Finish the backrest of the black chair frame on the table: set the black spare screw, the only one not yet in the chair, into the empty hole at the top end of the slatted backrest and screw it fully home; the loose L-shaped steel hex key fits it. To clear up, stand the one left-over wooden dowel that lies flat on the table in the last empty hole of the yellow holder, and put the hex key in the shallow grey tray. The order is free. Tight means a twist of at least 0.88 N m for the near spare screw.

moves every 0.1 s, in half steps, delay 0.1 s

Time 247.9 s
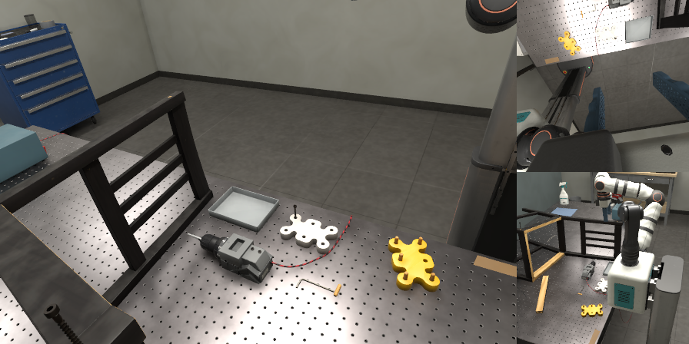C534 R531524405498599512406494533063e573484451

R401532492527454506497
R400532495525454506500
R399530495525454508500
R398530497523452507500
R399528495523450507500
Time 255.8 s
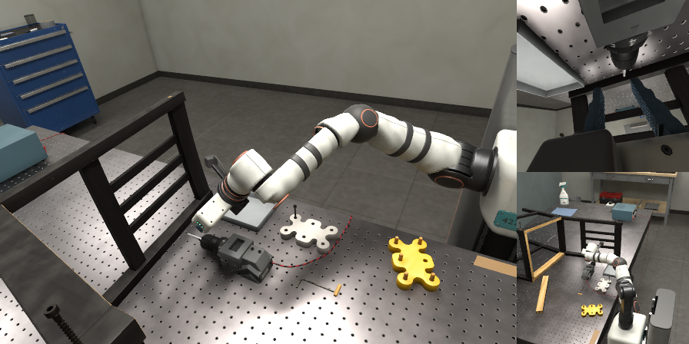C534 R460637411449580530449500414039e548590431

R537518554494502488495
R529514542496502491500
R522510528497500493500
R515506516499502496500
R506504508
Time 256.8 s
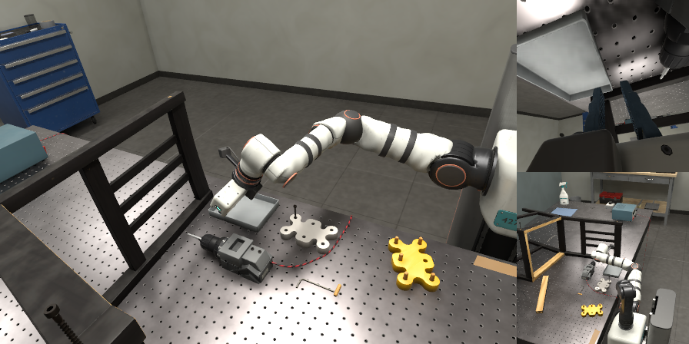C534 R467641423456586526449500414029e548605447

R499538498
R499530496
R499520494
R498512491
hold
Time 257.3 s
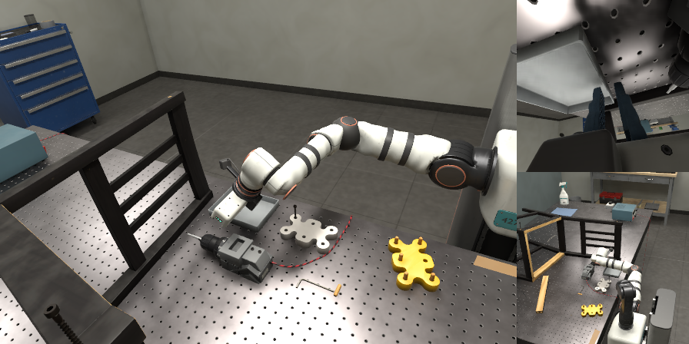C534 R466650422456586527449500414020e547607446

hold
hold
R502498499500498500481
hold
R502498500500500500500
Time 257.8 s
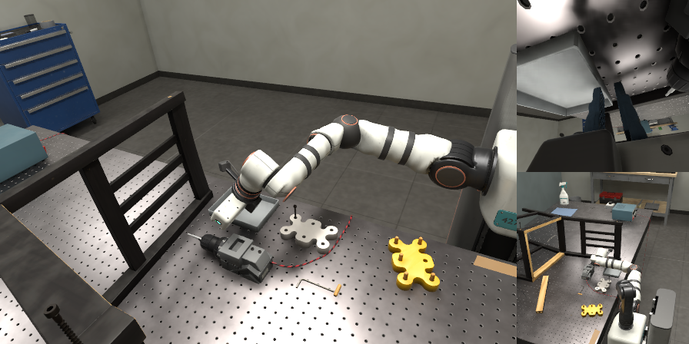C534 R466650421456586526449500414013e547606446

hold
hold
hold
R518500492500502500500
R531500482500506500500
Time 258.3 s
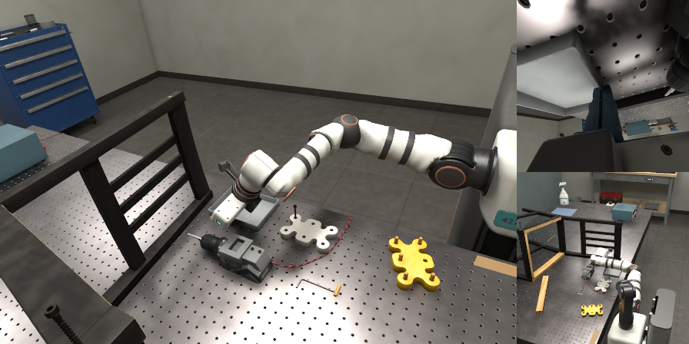C534 R467650420456586527448500414002e547607447

R537500480500506500500
R537498480500506500500
R533500483500506500500
R530500486500506500500
R518500492
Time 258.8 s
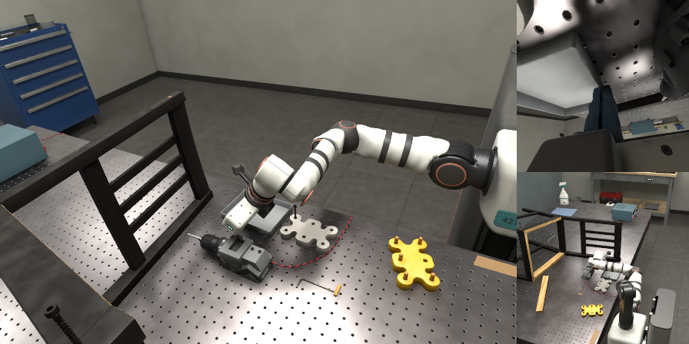C534 R475650416457586529444500417002e547612448

R507500497
hold
hold
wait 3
R500500498
hold
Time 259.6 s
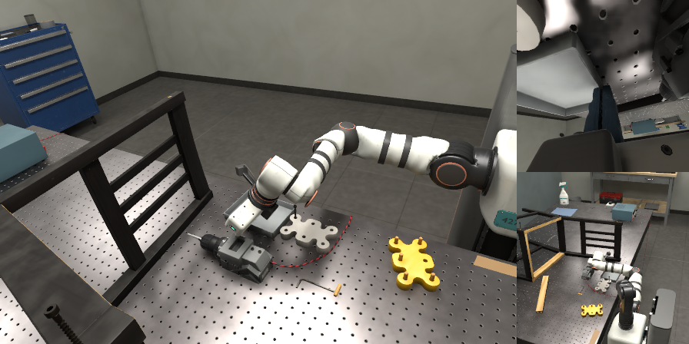C534 R476650415457586529443500418002e547612448

hold
R502500499500500500510
hold
hold
hold
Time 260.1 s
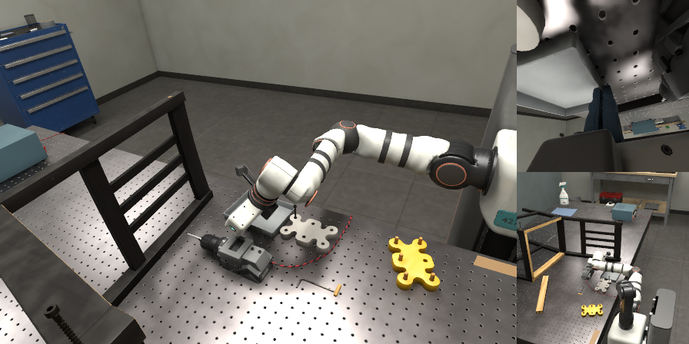C534 R476650415458586529443500418009e547612448

hold
hold
R503482503500500500504
R503466503500500500505
R503454503
R503446503502500500514
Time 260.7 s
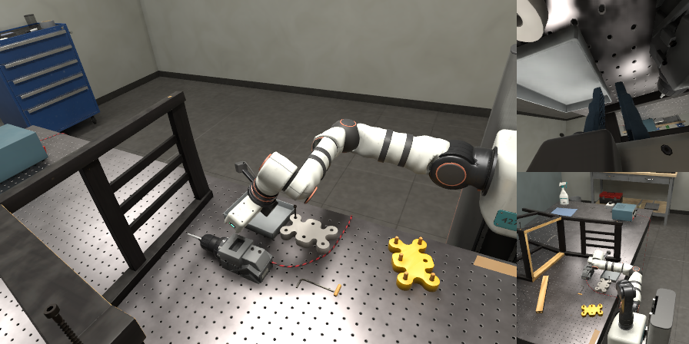C534 R476647415457586529443500418021e547609448

R495434511503500503500
R487422522504500507532
R476416540507500512500
R469416554512498517531
R468416560516498520500
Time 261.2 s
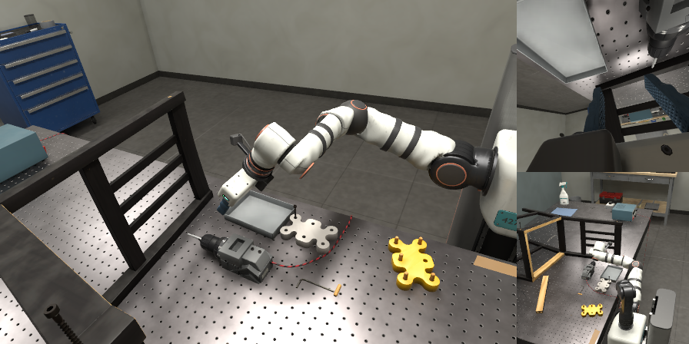C534 R473626422452581533444500417072e551596447

R470414561515498522500
R471412561517498522500
R470412561519496525500
R466412560518494527500
R462414559516494528500
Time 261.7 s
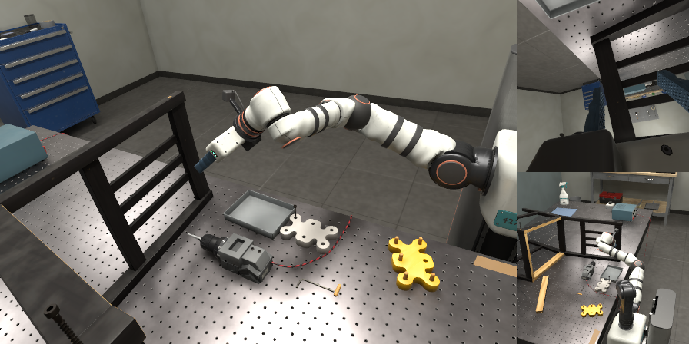C534 R464602439435564542446501416081e553595449

R458418556518492531500
R458426550518490531500
R466444539513490525500
R478462526510492519500
R487478511
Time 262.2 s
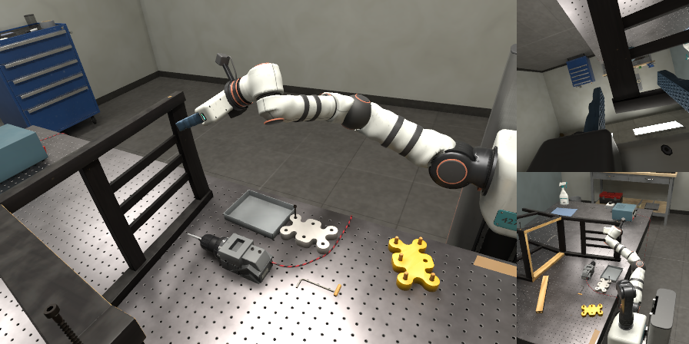C534 R454584453420541543453500412081e553596451

hold
hold
hold
hold
R488506506
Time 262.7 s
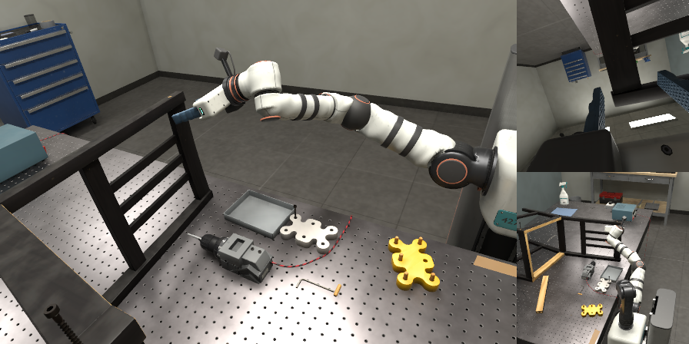C534 R452582454418538543453500411081e553596450

R474514515
R467518519
R465516519500500502489
R470514514
R477508503502498500481
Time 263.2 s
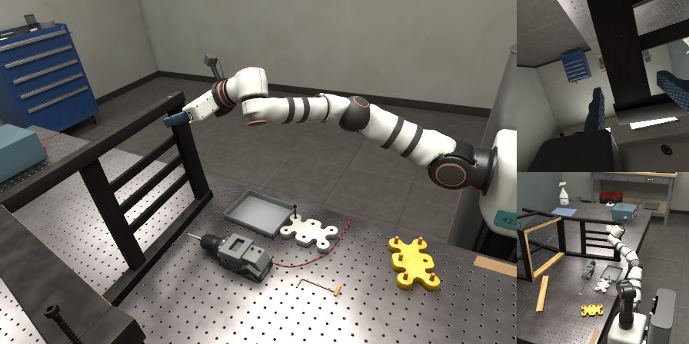C534 R443586458418538543453500412070e550594444

R485502494502498500500
R492500492
hold
hold
hold
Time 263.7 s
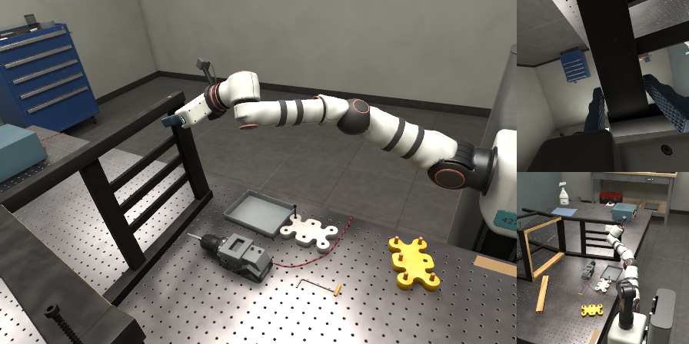C534 R440587457418538543454500411061e549592439

R504498499500500500482
hold
hold
R504500501
hold
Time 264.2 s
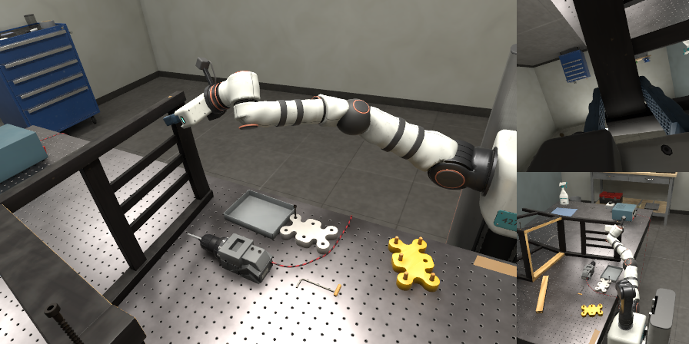C534 R440587456418538543454500411052e549592438

R505500503
hold
hold
R516502502500504500500
R529502499500506500500
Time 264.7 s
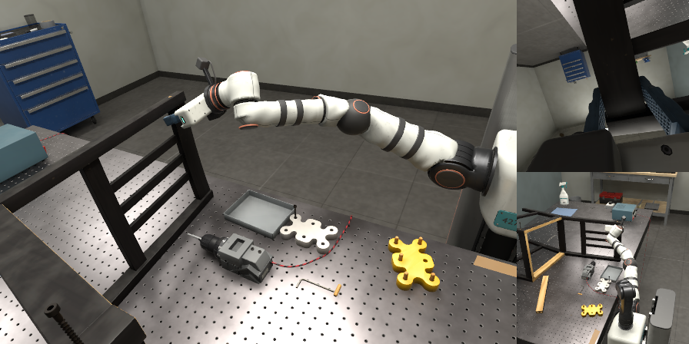C534 R441587456418537543453500412052e550592440

R536500496500508500500
R536500496500508500500
R536500496500508500500
R535500498500508500500
R535500500500508500500
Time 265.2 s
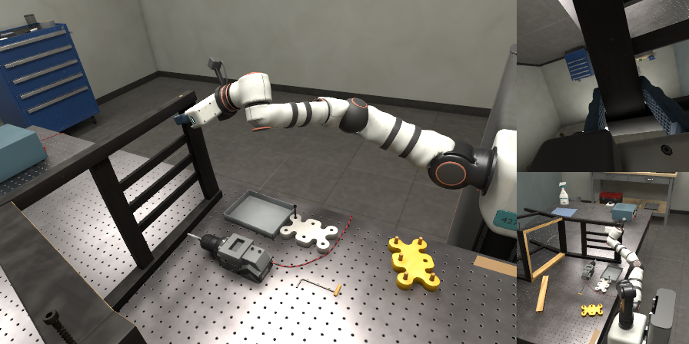C534 R449587456420537547449500414052e551597449

R536500502500508498500
R536500504500510498500
R536500506500510500500
R533500508500510500500
R529500507
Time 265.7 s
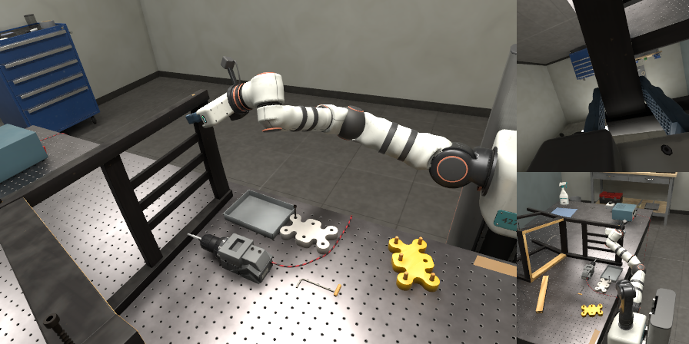C534 R457587456422537551445500416052e550605453

R521500507500508500500
hold
hold
R521500507500508500500
R533500510500512500500
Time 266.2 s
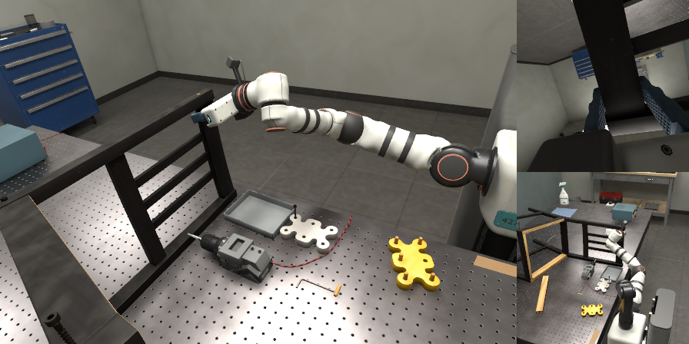C534 R459587456423537552444500417052e550607453

R539500511500514500500
R538500513500516500500
R538500513500518500500
R538500513500518500500
R528500513
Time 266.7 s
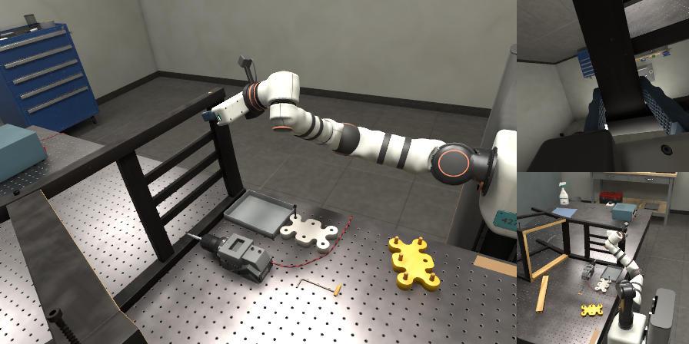C534 R467587457426538556439500420052e547616450

hold
hold
hold
R512500511500512500519
hold
hold
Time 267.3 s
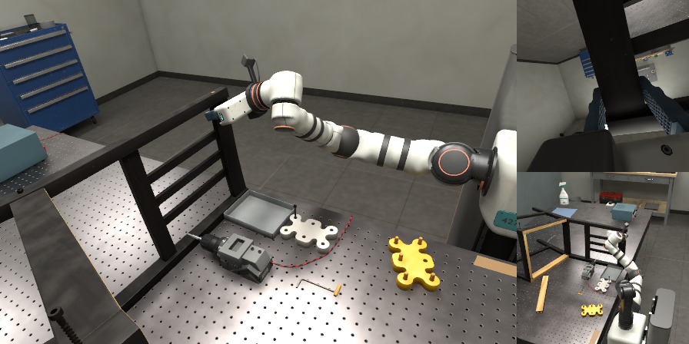C534 R468587457427538557438500421052e547616450

hold
R502502500502504500500
hold
R502500499
hold
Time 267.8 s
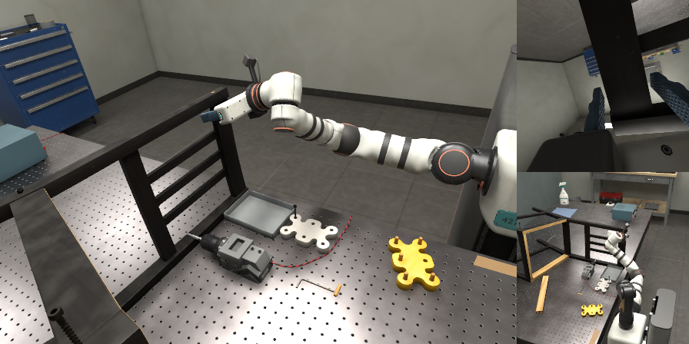C534 R469587458429537560435500424071e548615451

hold
hold
R514492491
R529486480500500500495
R537482463
R536484449498502501479
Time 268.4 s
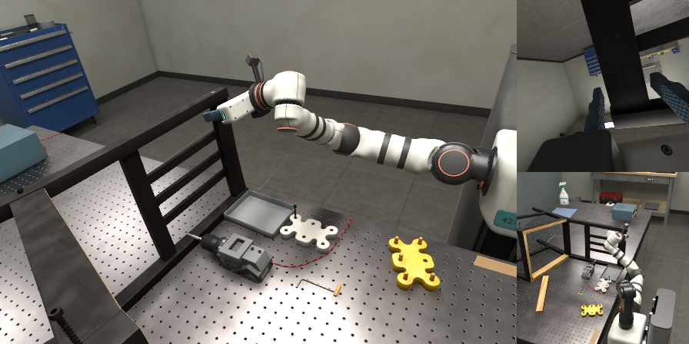C534 R473585455429537560435500424067e548613452

R527496438490508508500
R516512432480518516495
R510528439465528527500
R512534447455536537495
R514538456451542542500
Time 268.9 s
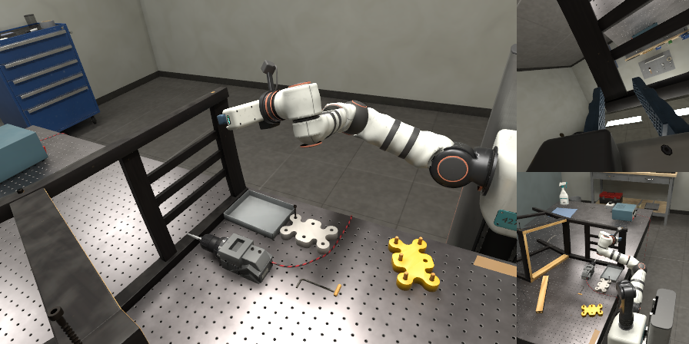C534 R478588439434538565425475438042e553596451

R516538458453542543496
R517538461455542543500
R520536466457544543500
R521536470457544543500
R523536470459544546500
